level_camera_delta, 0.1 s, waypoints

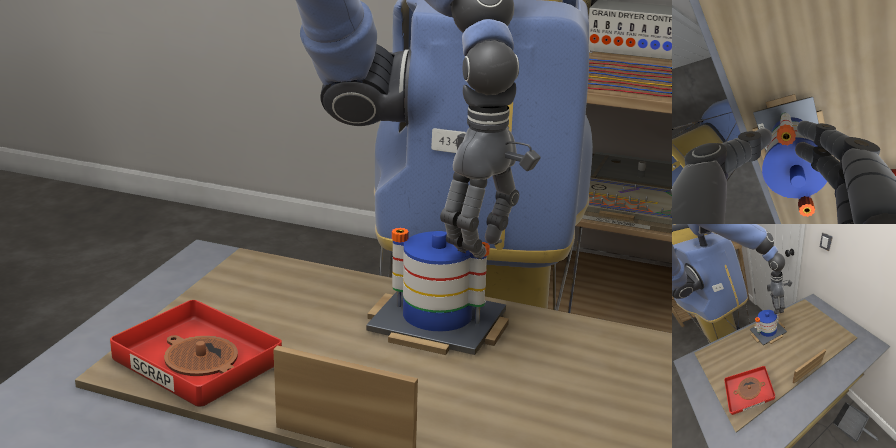R 215 700 1510, 0 100 0, -69 0 -72, 31, tips 0 -27 177, 15 26 178, -15 26 178. Base. Camera 874, 0 41 91, 100 1 0

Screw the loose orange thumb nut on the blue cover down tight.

R498503500499432500501t500500500i500500500m500501500 B500500500
